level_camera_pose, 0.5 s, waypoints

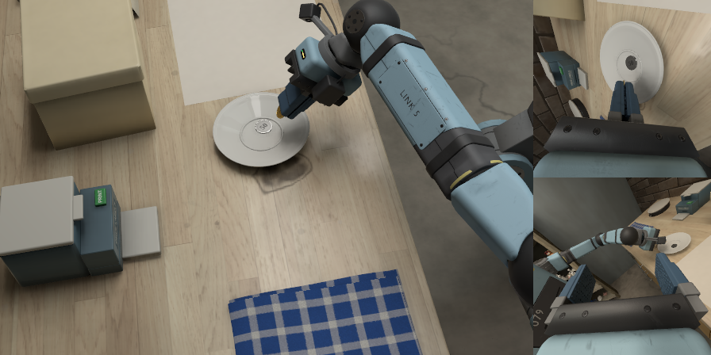R 138 635 1039, -20 7 -98, -89 40 21, 94. L -26 843 757, -67 73 -10, 73 68 11, 1. Camera 915, -6 80 59, 100 7 0
R534659510480507402411540521094 L494711439433573490573568511001

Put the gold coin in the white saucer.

L487715436443582492581557512000
